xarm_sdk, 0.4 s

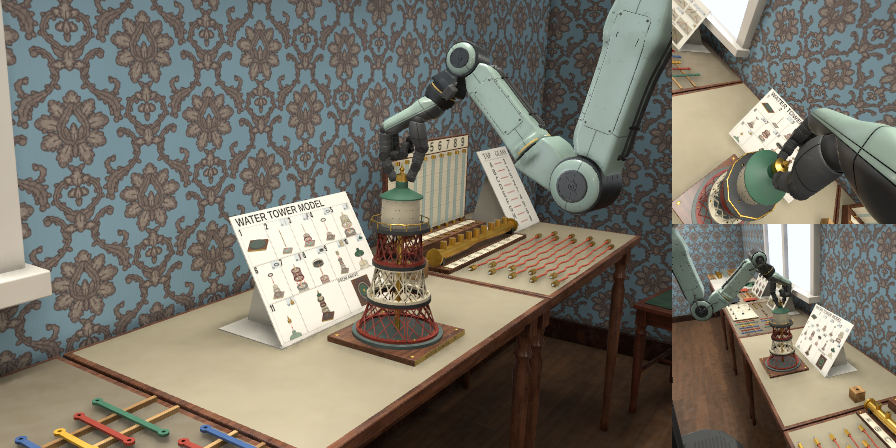R 552 -21 1126, 0 0 -100, 97 24 0, 8, tips 17 37 149, 23 73 150, 8 54 84, -14 50 75. Base. Camera -192 1256 1348, 57 -79 -22, -81 -58 1
arm.set_servo_cartesian([552.1, -20.9, 1126.3, 179.9, 0.2, 103.9])
arm.set_gripper_position(60)
arm.move_thumb(16.6, 36.6, 148.5)
arm.move_index(23.2, 73.4, 150.4)
arm.move_middle(8.1, 54.3, 84.4)
arm.move_ring(-14.2, 50.1, 75.0)
base.move(0.0, 0.0, 0.0)

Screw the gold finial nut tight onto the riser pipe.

arm.set_servo_cartesian([551.8, -20.9, 1126.6, 180.0, 0.2, 103.9])
arm.set_gripper_position(116)
arm.move_thumb(18.4, 30.9, 148.6)
arm.move_index(21.3, 79.1, 150.5)
arm.move_middle(8.1, 54.2, 83.6)
arm.move_ring(-14.2, 50.1, 75.2)
base.move(-0.1, 0.0, 0.0)
